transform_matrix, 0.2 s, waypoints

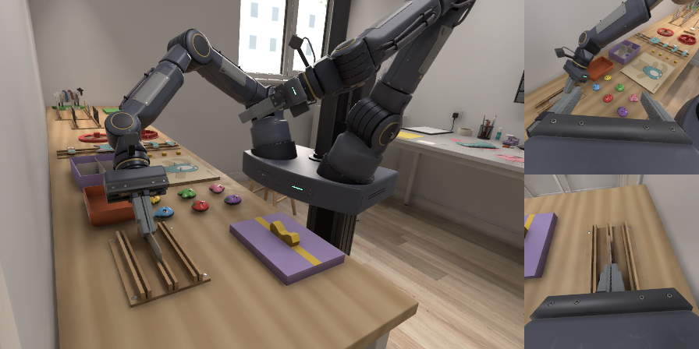R 637 62 822, 16 73 -67, 97 -22 0, 1. L 392 77 1021, 45 -72 -53, -87 -49 -6, 110. Base. Camera 869 554 1115, -70 -64 -32, -69 72 7
right matrix: 0.151 0.975 0.164 0.637 0.650 -0.223 0.727 0.062 0.745 -0.003 -0.667 0.822; gripper: 0.001
left matrix: 0.216 -0.867 0.449 0.392 -0.485 -0.495 -0.721 0.077 0.848 -0.062 -0.527 1.021; gripper: 0.110
base: 0.000 0.000 0.000

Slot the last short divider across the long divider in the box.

right matrix: 0.152 0.975 0.164 0.637 0.650 -0.224 0.727 0.062 0.745 -0.004 -0.667 0.833; gripper: 0.000
left matrix: 0.215 -0.867 0.450 0.392 -0.485 -0.495 -0.721 0.077 0.848 -0.064 -0.527 1.021
